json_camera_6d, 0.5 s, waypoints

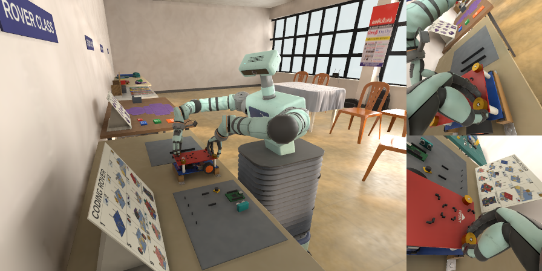R -125 84 1085, 1 93 36, -24 35 -90, 18, tips 13 25 104, 20 54 105, 6 56 105. L 57 91 1049, 3 94 34, 70 22 -67, 24, tips 14 -21 105, 20 -58 105, 5 -58 105. Base. Camera 560, -1 -94 -35
{"right": {"position": [-0.125, 0.084, 1.085], "rotation": [0.971, 0.078, -0.227, -0.240, 0.352, -0.905], "gripper": 0.018, "thumb": [0.013, 0.025, 0.104], "index": [0.020, 0.054, 0.105], "middle": [0.006, 0.056, 0.105]}, "left": {"position": [0.057, 0.091, 1.049], "rotation": [0.709, -0.262, 0.655, 0.705, 0.221, -0.674], "gripper": 0.024, "thumb": [0.014, -0.021, 0.105], "index": [0.020, -0.058, 0.105], "middle": [0.005, -0.058, 0.105]}, "base": [0.000, 0.000, 0.000]}

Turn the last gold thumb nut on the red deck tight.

{"right": {"position": [-0.126, 0.084, 1.085], "rotation": [0.270, 0.343, -0.900, -0.963, 0.111, -0.247], "gripper": 0.003, "thumb": [0.014, 0.026, 0.103], "index": [0.020, 0.053, 0.104], "middle": [0.006, 0.054, 0.104]}, "left": {"position": [0.054, 0.092, 1.050], "rotation": [-0.271, -0.341, 0.900, 0.962, -0.112, 0.247], "gripper": 0.016, "thumb": [0.013, -0.026, 0.104], "index": [0.020, -0.054, 0.105], "middle": [0.005, -0.055, 0.105]}, "base": [0.000, 0.000, 0.000]}
